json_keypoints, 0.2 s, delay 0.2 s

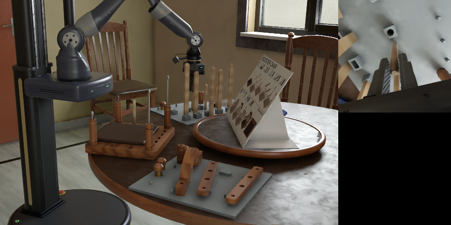R 515 270 112, 0 0 -100, -81 58 0, 16. Base. Camera 1184 -1518 535, -39 88 -27, 91 40 1
{"arm": {"points": [514.8, 270.5, 231.9, 529.5, 259.7, 111.9, 500.2, 280.9, 111.9]}, "base": [0.0, 0.0, 0.000]}

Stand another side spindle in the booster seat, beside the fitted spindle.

{"arm": {"points": [515.2, 271.0, 239.8, 523.4, 264.9, 119.8, 507.1, 276.5, 119.8]}, "base": [-0.1, -0.2, 0.000]}
